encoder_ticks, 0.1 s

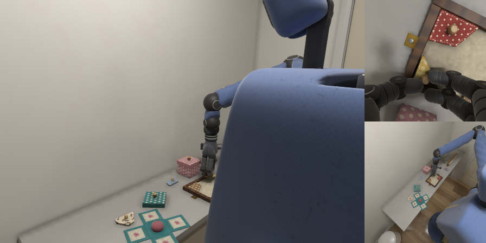R joints 110 43 -122 122 -68 3 41, 635 -233 34, 0 -1 -100, -56 83 -1, 4, tips 0 -15 159, 15 13 160, -15 10 159. Torso joints 618. Base. Camera -231 486 578, 82 -52 -24, -53 -84 2
3304,2537,663,3438,1274,2083,2519,4,0,-15,159,15,13,160,-15,10,159,618,0,0,2048

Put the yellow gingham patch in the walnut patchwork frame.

3303,2537,664,3438,1273,2083,2528,0,0,-13,158,15,10,159,-15,10,159,618,0,0,2048
